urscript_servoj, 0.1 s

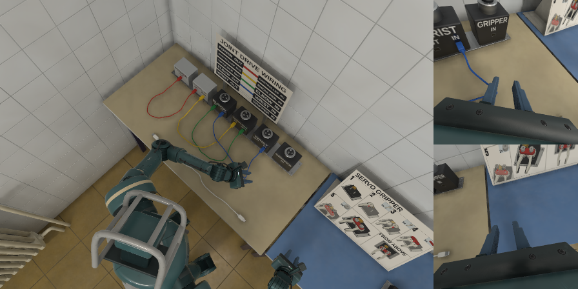R joints 11 43 1 125 45 -82 11, 483 -300 930, 68 18 -71, 25 -97 0, 30. L joints 42 33 -53 114 29 -72 37, 526 79 884, 65 -30 -70, -42 -91 0, 30. Torso joints 358. Base. Camera 171 -124 2262, 21 29 -93, 85 -53 3
servoj([0.1919, 0.7434, 0.0200, 2.1863, 0.7873, -1.4313, 0.1859]) # right
rq_move(186) # right
servoj([0.7373, 0.5780, -0.9217, 1.9869, 0.5006, -1.2577, 0.6402]) # left
rq_move(186) # left
set_torso([0.358])
set_base([0.000, 0.000, 0.0000])

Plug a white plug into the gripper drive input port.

servoj([0.7434, 0.6236, -0.9637, 2.0343, 0.6895, -1.1495, 0.4160]) # left
set_base([0.000, 0.000, -0.0002])
